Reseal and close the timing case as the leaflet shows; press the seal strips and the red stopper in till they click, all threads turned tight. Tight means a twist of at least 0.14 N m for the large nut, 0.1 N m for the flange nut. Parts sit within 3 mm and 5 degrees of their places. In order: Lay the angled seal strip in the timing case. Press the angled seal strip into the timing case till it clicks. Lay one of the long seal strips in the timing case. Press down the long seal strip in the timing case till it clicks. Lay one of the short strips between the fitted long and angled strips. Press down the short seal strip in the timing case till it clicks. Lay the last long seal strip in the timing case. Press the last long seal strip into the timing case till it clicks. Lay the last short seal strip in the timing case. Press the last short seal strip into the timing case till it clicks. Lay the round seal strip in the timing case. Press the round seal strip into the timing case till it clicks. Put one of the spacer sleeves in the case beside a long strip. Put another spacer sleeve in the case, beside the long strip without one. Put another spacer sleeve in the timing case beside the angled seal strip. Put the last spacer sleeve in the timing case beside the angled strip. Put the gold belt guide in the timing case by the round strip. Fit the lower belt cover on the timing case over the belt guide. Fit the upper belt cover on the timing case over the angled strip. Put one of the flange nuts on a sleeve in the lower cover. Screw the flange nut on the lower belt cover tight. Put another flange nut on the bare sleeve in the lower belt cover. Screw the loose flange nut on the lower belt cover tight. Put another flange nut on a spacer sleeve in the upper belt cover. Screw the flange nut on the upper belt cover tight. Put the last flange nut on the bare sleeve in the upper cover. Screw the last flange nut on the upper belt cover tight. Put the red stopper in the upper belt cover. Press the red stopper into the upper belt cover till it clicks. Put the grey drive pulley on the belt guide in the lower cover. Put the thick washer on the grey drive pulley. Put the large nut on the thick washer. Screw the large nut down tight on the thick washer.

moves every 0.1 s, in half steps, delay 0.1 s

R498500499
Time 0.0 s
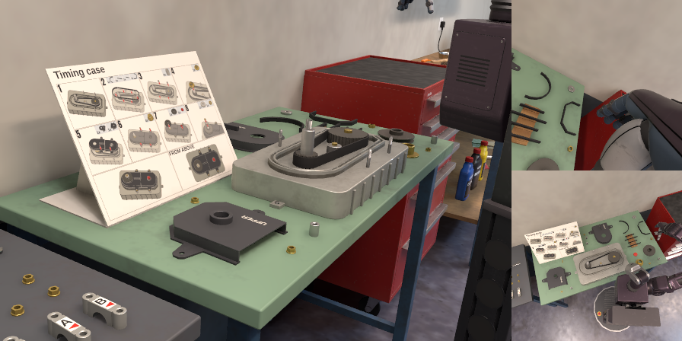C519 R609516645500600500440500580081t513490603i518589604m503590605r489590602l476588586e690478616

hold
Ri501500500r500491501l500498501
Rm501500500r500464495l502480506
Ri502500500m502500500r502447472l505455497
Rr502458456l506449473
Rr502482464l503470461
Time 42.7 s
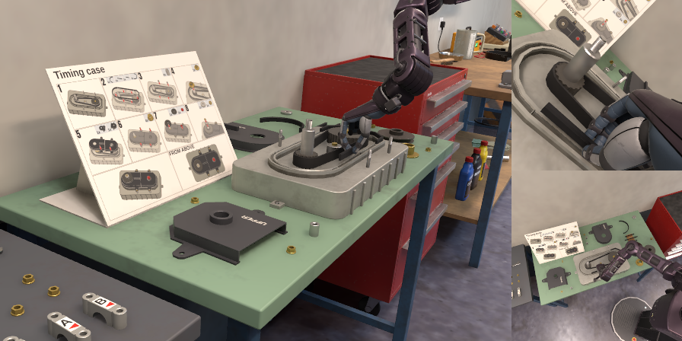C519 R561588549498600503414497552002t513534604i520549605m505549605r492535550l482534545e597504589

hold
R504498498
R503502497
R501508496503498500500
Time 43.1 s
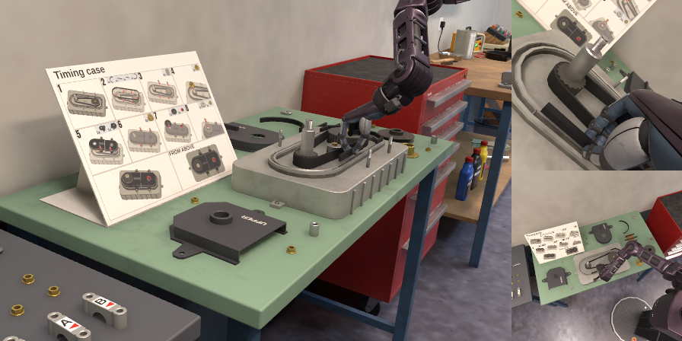C519 R561588549498600502414497552002t513534604i520549605m505549605r492535550l482534545e597504589

R500514497
R500514497
R501512498
hold
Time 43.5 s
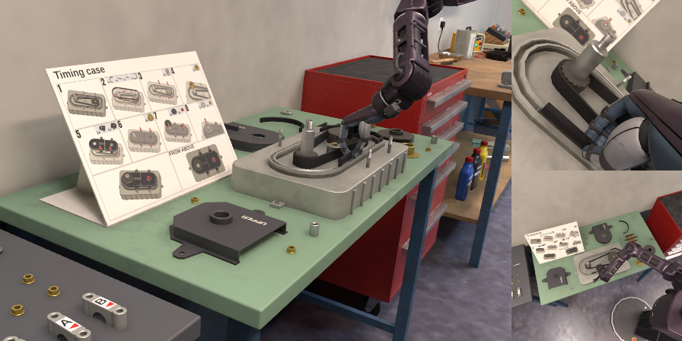C519 R561590549498600504414496551002t513534604i520549605m505549605r492535550l482534545e597506587

hold
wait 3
Rt501502500m500499500
R501500498t500501500i500499500m500499500
Rt500498500i500502500m500502500
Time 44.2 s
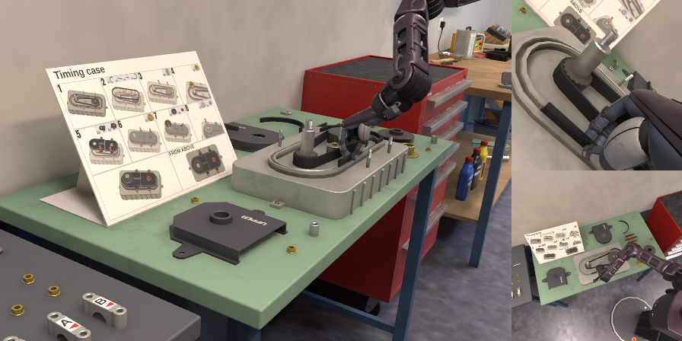C519 R561591549498600503414496551002t513534604i520548605m505549605r492535550l482534545e597507587

R501498498t500496500i500505500m500505500
hold
R503494500i500502500m500503500
R503486500t500497500i500499500m500500499r500500502l500499502
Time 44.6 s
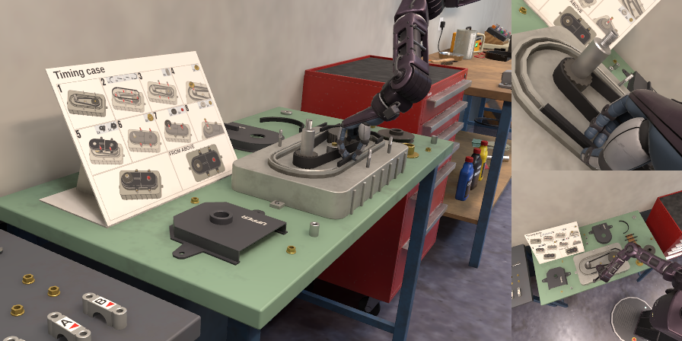C519 R560591549498600503414496551010t513530604i520552605m505553606r492535550l482534545e597507587

R501476498498500499500t500497500i500499500m500499500l500499503
R501474498497500497500t500497500l500499503
R500478500495500496500r500500502l500499502
R500488500
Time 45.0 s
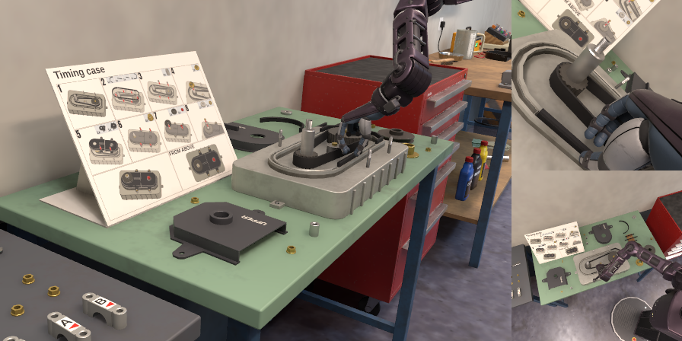C519 R560587549499600503414497551013t512527604i520552605m505553605r492535552l482533548e597504589

Rr500500502l500500501
R503498497l500500501
R503498497r500499501
hold
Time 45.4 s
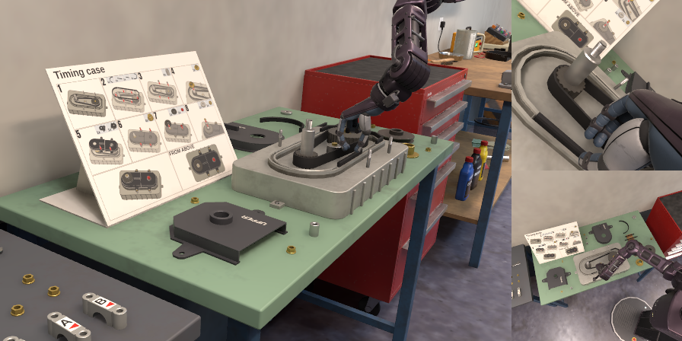C519 R560586549500600501414499551014t512526604i520552605m505552605r492535554l482533550e597503590

Rr500499501
Rt500505500i500496500m500495500
R501502498497500500500
R501504498t500505500i500496500m500494500
R502508501t500505500i500496500m500494500
R503510500t500505500i500496500m500494499
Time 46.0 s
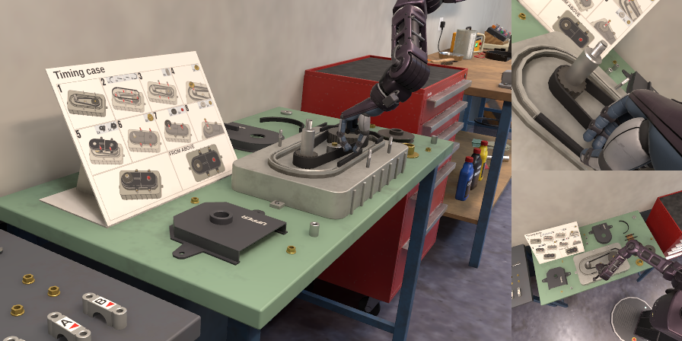C519 R560586549500600500414500551005t513531605i520548605m505547606r492534555l482533550e597504590

R503512500t500505500i500495500
R503512497t500502499i500499500
R503512497t501507498i499497499m500496499r500500499l500500499
R504514498r500500497l501500498
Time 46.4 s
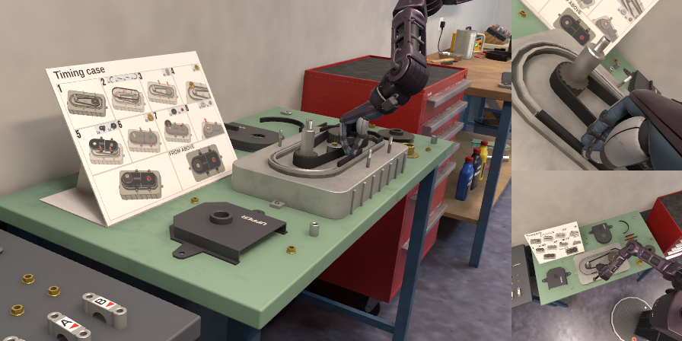C519 R560588549500600500414500551000t513535605i520544605m505542605r492534555l482533550e597505590

R504516498t500507498i499497499m500497499
R505520497t501512495i499495498m499495498r500500498l501500498
R505524497t501515493i499493497m499494497r500500498l500500498
R498500499500500500500r500500498
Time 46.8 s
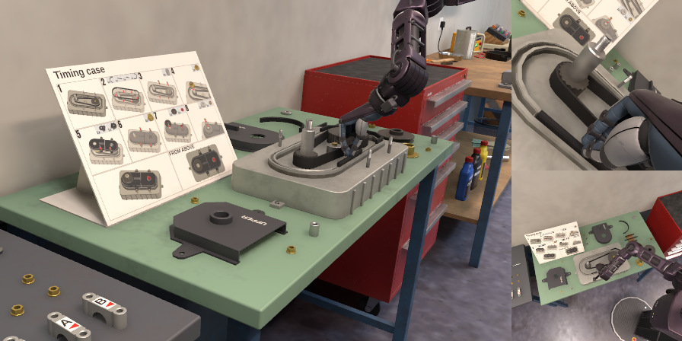C519 R560589549499600500414499551000t513536604i519543605m505541604r492534553l483533548e597506589

Ri498494498r500500498l500500498
Rt501510496i498496498m500496499r500500498
Rt501506498i499498499m500497499r500501498l500501499
hold
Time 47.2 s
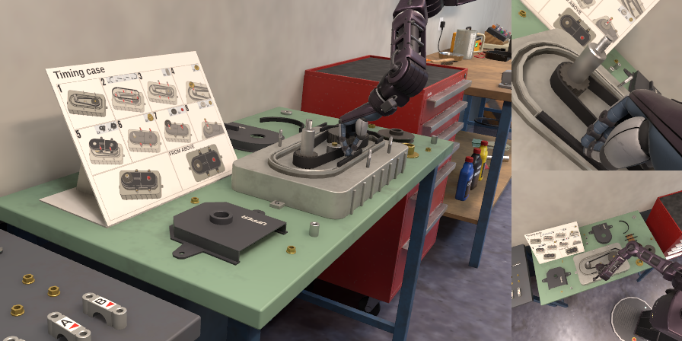C519 R559589549499600500414499551000t513537604i520542605m505540604r492533550l482533545e597506590

Rm500498499r499501500
R503496500
R504474508t500502499i500501500m500502500r500500501l500500501
R504448524t499494500i500507500m500509501r500500502e492452532
R507438558t499488501i501510501m500513501r500499505l500499504e494434555
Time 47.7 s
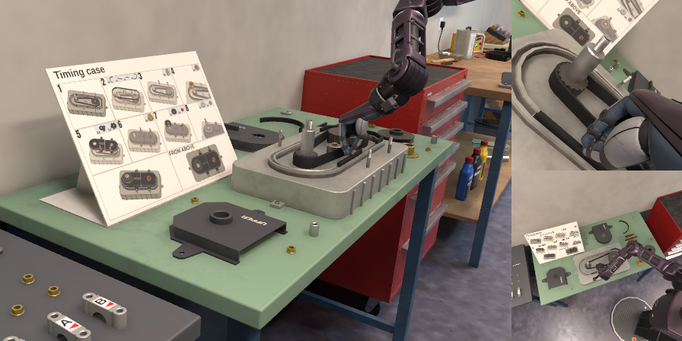C519 R560588550499600500414499551000t513536604i520544605m505541604r491534550l482534545e597505591

R513448591i500509501m500511501e507438582
R518470616r500500504l501500503e525458601
R520484623t500497500e539478606
R518498625m500501500
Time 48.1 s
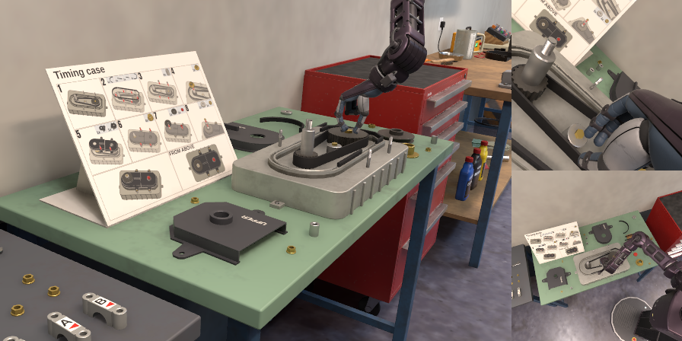C519 R561578565499600500414499551016t512525605i520554606m505554605r492534555l482533549e598494605

R517504623
R517512623
R518516622
R518520622e571506577
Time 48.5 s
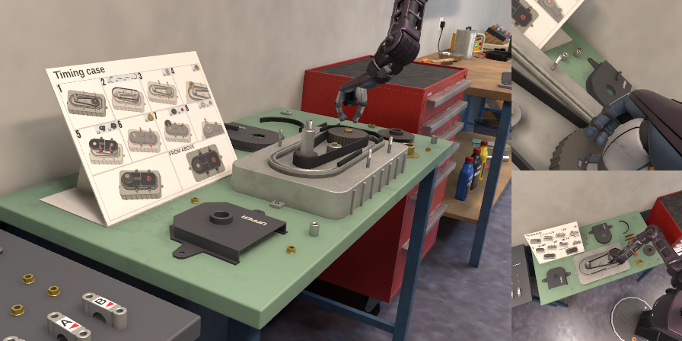C519 R564579588499600500414499551018t512524605i520554606m505555605r492534556l482533550e608492623

R518522622501502498500
R516522625
R515524622
R517528621
